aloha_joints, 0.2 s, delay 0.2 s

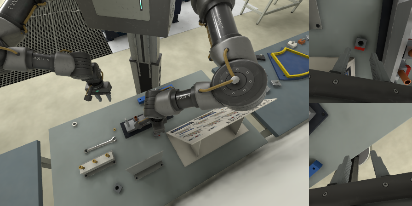R joints 77 9 -124 123 -66 -30 8, 300 -119 112, 0 0 -100, 24 -97 0, 42. L joints 78 23 -125 108 -55 -23 -72, 393 191 78, 1 0 -100, -89 -45 -1, 42. Torso joints 922. Base. Camera 649 246 741, -52 -13 -85, -22 97 -1
[1.355, 0.402, -2.174, 1.891, -0.964, -0.399, -1.249, 0.39, 1.340, 0.161, -2.157, 2.155, -1.153, -0.524, 0.131, 0.39, 0.922, 0.000, 0.000, 0.000]

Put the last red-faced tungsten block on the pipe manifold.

[1.255, 0.385, -2.192, 1.753, -0.879, -0.419, -1.361, 0.39, 1.341, 0.160, -2.157, 2.155, -1.154, -0.524, 0.133, 0.39, 0.922, 0.000, 0.000, 0.000]
